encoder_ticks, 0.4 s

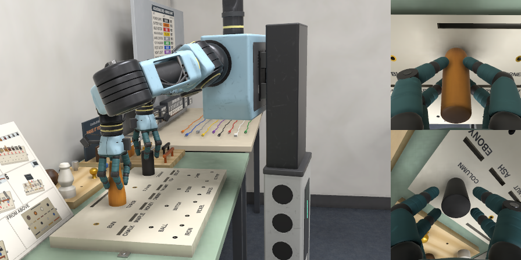R joints 69 19 -85 109 -109 95 125, 357 8 902, 0 0 -100, -80 60 0, 47, tips 19 -31 131, 19 32 131, -19 31 131, -19 -32 131. L joints 53 83 -73 139 -108 80 -24, 311 274 890, 0 0 -100, 16 -99 0, 19, tips 19 17 130, 19 -18 130, -19 -18 130, -19 18 131. Torso joints 711. Base. Camera -294 1181 1238, 37 -91 -19, -93 -37 -4
2836,2259,1085,3288,808,3129,3473,47,19,-31,131,19,32,131,-19,31,131,-19,-32,131,2649,2997,1222,3627,825,2964,1771,19,19,17,130,19,-18,130,-19,-18,130,-19,18,131,711,0,0,2048

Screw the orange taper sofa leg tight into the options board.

2895,2282,1113,3295,880,3153,3166,47,19,-32,131,19,32,131,-19,32,131,-19,-32,131,2643,3001,1228,3629,825,2960,1151,3,18,8,126,19,-1,123,-19,-1,123,-19,0,124,711,0,0,2048
